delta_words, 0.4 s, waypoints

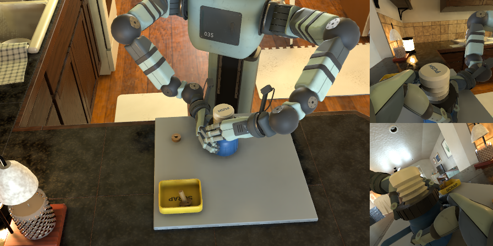R 88 832 801, 81 16 -57, -57 -2 -82, 73, tips 13 -4 105, 17 83 105, 3 81 106, -11 81 104. L 86 787 797, -20 72 67, 96 0 28, 80, tips 12 6 104, 18 -89 104, 2 -84 106, -12 -102 97. Base. Camera 1799, -2 69 72, 100 3 0

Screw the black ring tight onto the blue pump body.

R right 2 tipaway 0 close 15t499528501i498485502m501485500r501495500 L down 1 away 2 cw 15 close 16t498491500i500504501m501515500r500501501 B500500500
